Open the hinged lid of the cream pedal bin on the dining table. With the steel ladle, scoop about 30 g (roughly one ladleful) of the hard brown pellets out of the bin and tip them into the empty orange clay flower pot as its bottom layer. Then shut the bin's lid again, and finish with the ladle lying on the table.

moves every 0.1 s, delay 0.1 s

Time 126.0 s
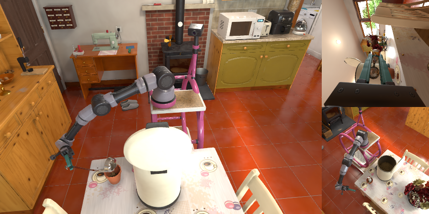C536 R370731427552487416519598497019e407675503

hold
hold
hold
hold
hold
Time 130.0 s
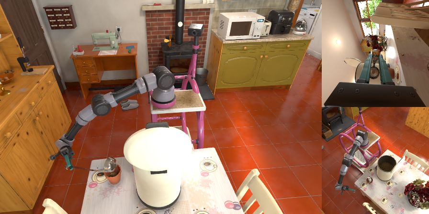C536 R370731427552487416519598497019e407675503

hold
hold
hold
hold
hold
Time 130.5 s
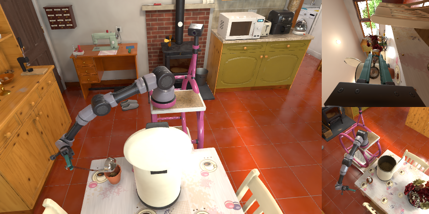C536 R370731427552487416519598497019e407675503

hold
hold
hold
hold
hold
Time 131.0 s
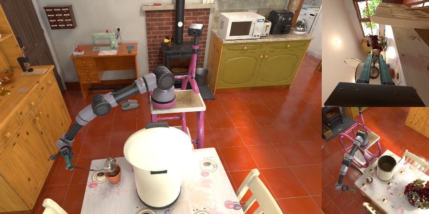C536 R370731427552487416519598497019e407675503

hold
hold
hold
hold
hold
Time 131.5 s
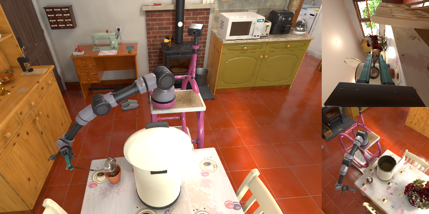C536 R370731427552487416519598497019e407675503

hold
hold
hold
hold
hold
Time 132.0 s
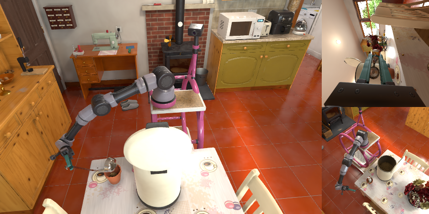C536 R370731427552487416519598497019e407675503

hold
hold
hold
hold
hold
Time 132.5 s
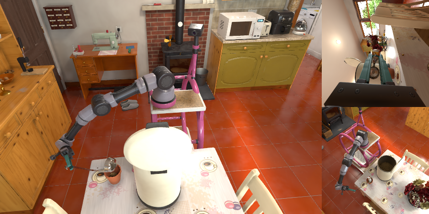C536 R370731427552487416519598497019e407675503

hold
hold
hold
hold
hold
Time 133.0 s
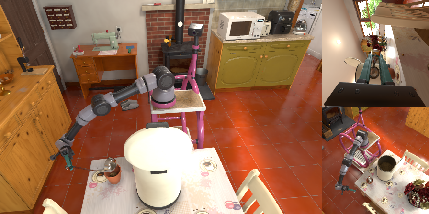C536 R370731427552487416519598497019e407675503

hold
hold
hold
hold
hold
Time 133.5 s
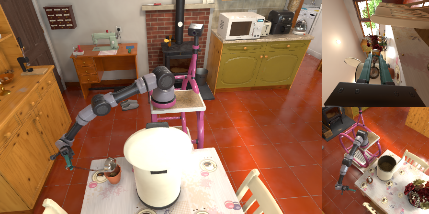C536 R370731427552487416519598497019e407675503

hold
hold
hold
hold
hold
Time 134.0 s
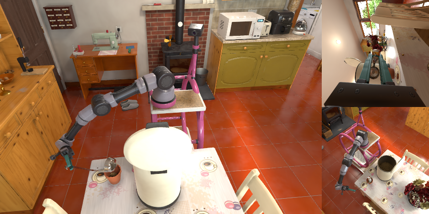C536 R370731427552487416519598497019e407675503

hold
hold
hold
hold
hold
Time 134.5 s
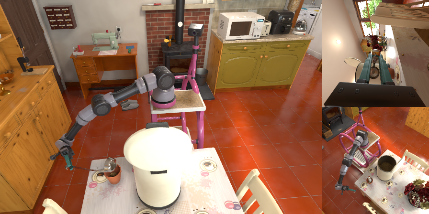C536 R370731427552487416519598497019e407675503

hold
hold
hold
hold
hold
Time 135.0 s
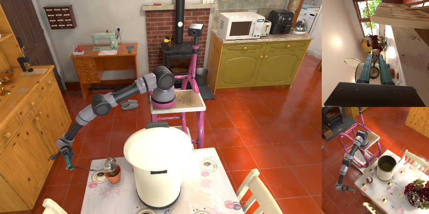C536 R370731427552487416519598497019e407675503

hold
hold
hold
hold
hold
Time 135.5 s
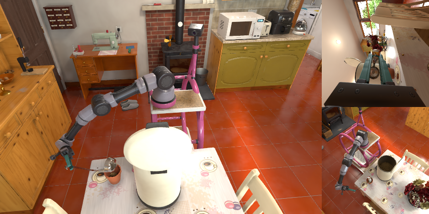C536 R370731427552487416519598497019e407675503

hold
hold
R503488501500500502500
R505476500501500507500
R507460499502499512500
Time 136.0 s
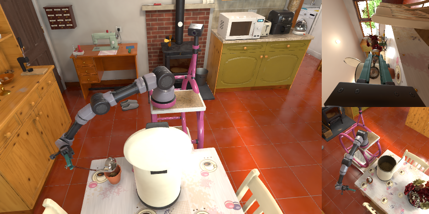C536 R371728427552489415516599497019e407673502

R509452499502499515500
R509448499502499517500
R510449499503499518500
R508453499503498518500
R507458500502497517500
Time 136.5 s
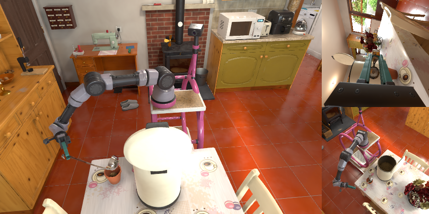C536 R375705426553510416485599502019e408634497

R505465501502495517500
R504470502503495517500
R504472502503494517500
R504473502503495516500
R504472501502495516500
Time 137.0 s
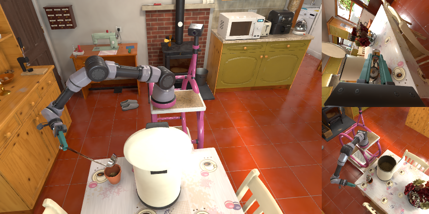C536 R377688426553533422453588505019e417609494

R503472502502495516500
R503472502503494517500
R503472502503494517500
R503472502503495517500
R503474502502495517500
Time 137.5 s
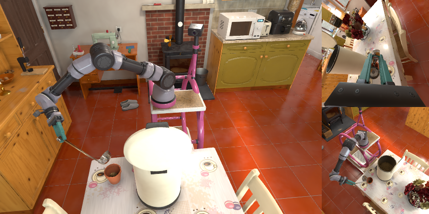C536 R378675426546553429427568503019e428592492

R507479501502495517500
R512487499503495517500
R520498498503495517500
R527508496503494517500
R533519495503494517500
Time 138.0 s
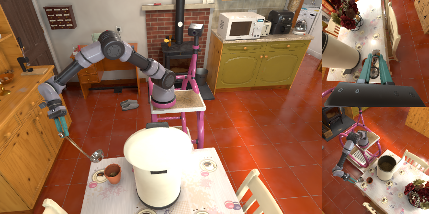C536 R382668426534569435410543499019e443577491

R538527493503495517500
R540531492504495517500
R540530492504495517500
R536529487504495515500
R531529481504496512500
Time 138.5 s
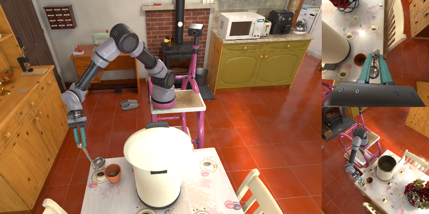C536 R403684421513581443401509490019e461568486

R520527471505498507500
R511525463506500503500
R507532460508500501500
R506540461508500500500
R506539461506500501500
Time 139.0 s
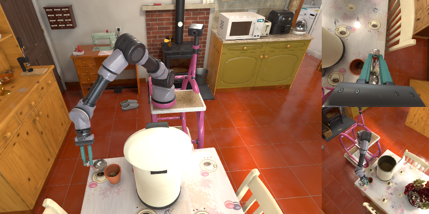C536 R411700403507588453401501487019e468576472

R506540466506500501500
R506544470506500501500
R504546473505500501500
R503549480505500502500
R502549486505500502500
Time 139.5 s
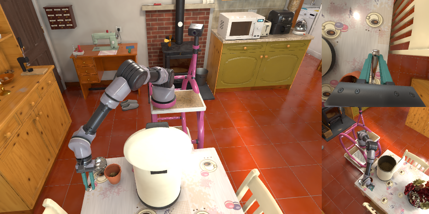C536 R413724386506593465401502487019e471599452

R502546490505500501500
R501541494504500501500
R501536498502500501500
R501532501502500501500
R500525502
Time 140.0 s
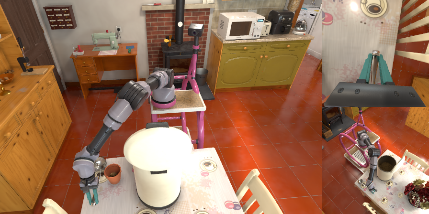C536 R414747382504596473401501487019e471620443

R501518501501500501521
R500509501
hold
hold
hold
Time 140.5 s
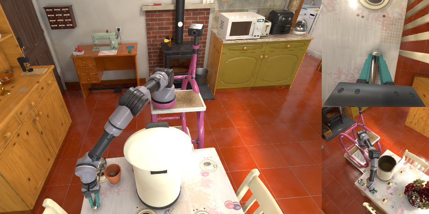C536 R414754382504597475401500487019e471628441

hold
hold
hold
hold
hold
R501486501
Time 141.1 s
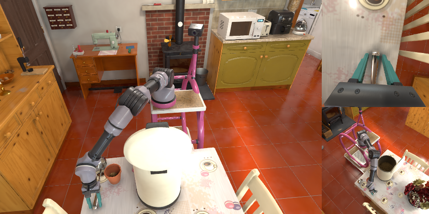C536 R414754382504597475401500487040e470628441

R502472502500500500520
R504456503499498501500
R505448504498495503500
R507443507497491505500
R510443509496489506500
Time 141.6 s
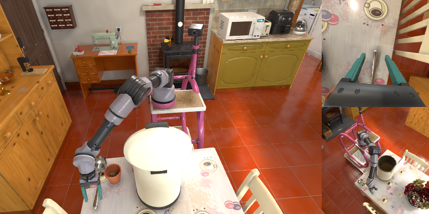C536 R415738383503596473401498484059e474614444

R511443510496488507500
R511444509496488507500
R511444509496487507500
R511443510495487506500
R511443510495488506500
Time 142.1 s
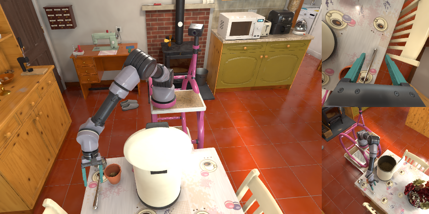C536 R420706387497594465409483462060e481588456

R511443510496488507500
R512443509496487507500
R512443509496487507500
R511443510495488507500
R512443510495488507500
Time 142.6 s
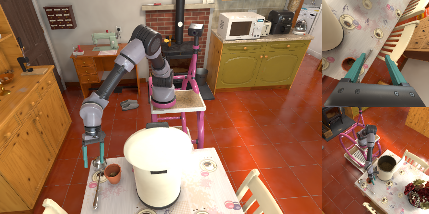C536 R426677392494590456423468444060e488567474

R511443510496488506500
R513443508496487506500
R516444508495487507500
R520444507495487508500
R525446504495487507500
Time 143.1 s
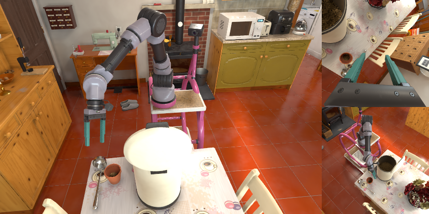C536 R433647396494585447443454432060e494553494

R529449501495487507500
R535453498495487507500
R540456495495487507500
R544461493496488507500
R547465491496488507500
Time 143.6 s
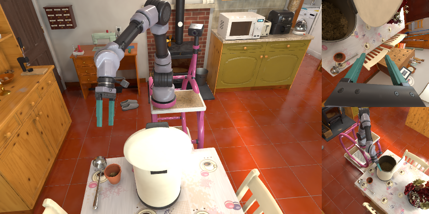C536 R450623395497579439466442426060e500545512

R550471488496489506500
R551474487495489505500
R552477486496489505500
R552477486496490506500
R553479485496490506500
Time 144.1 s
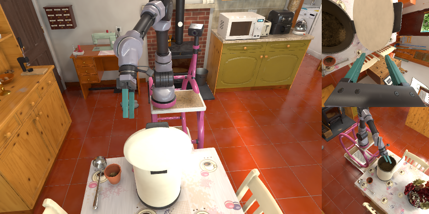C536 R476609387501575433489434426060e504543521

R551480486496490505500
R543486485497492504500
R532495484497494503500
R520506482498496502500
R510513482
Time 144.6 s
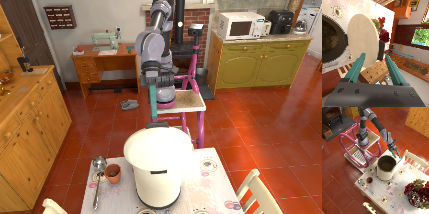C536 R497603378505571430504430429060e508543519

R504514484
R502511488
R501506494
hold
hold
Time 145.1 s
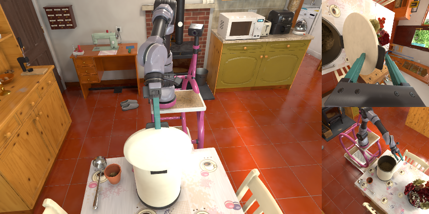C536 R499609371505571430505429429060e509546511

hold
R500498513
R499498526501499500486
R497497540502497500500
R496500547502494501500
R496504552501492500500
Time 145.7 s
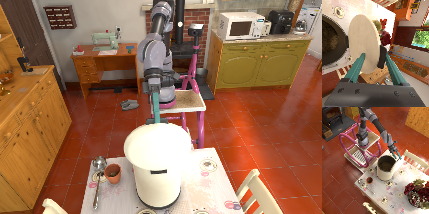C536 R498608380507572430506430429051e507543519

R496507552499490500500
R496511550497488499500
R497515548495485498500
R497520546495483498500
R497524545495482498500
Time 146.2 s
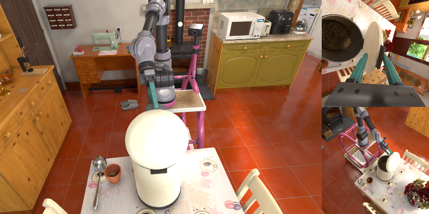C536 R497613404519570431518428433046e502541542

R498529542496481498500e489501512
R498532539496481498500
R498536536496481497500
R498538533495482497500
R499541527495484497500
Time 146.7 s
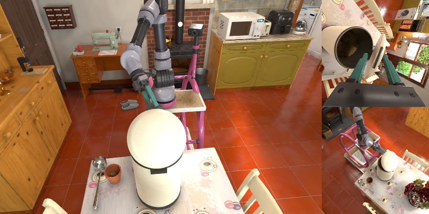C536 R495629428546561436535421450046e498541546

R500543523496487497500
R500544518496488496500
R500543515496489496500
R499536509497491497500
R500527506498494498500
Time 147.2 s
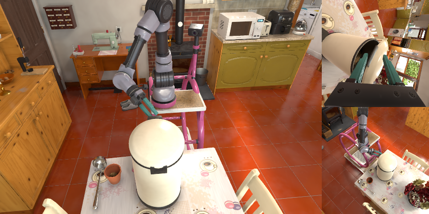C536 R494652439564552444539415465046e502545514

R501520503
R502518502500498500500
R502517502
R501517503
R498511512
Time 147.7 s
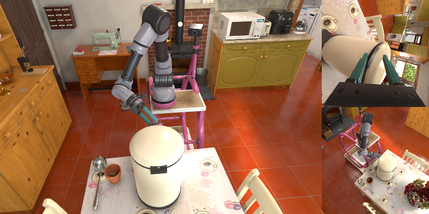C536 R494665440569550447539413469046e499551496

R494502521500500500514
R489488524
R485475522
R484464516
R484460509
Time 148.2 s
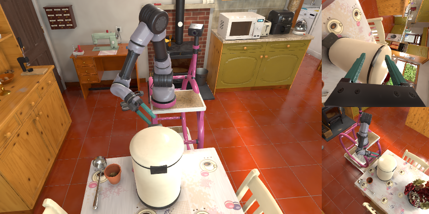C536 R489663449569550447539413469060e496550501

R488467504
R493477502
R498488501
R500495501
hold
